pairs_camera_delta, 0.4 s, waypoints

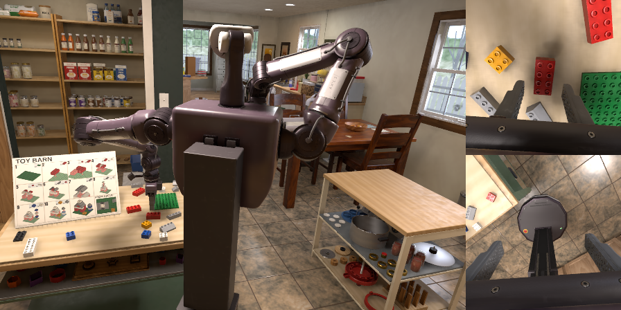R 81 -46 1172, -5 94 33, 97 13 -20, 110. L -369 227 1420, -6 94 33, -16 -34 93, 50. Base. Camera 789, 5 -94 -33

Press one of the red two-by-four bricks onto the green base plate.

R: position x=+0 y=+0 z=+0 rotation rx=+0.1 ry=+0.0 rz=+0.0 | L: position x=+0 y=+23 z=+10 rotation rx=-0.2 ry=+0.1 rz=-0.5 | base forward=+0 left=+0 turn_left=+0.0
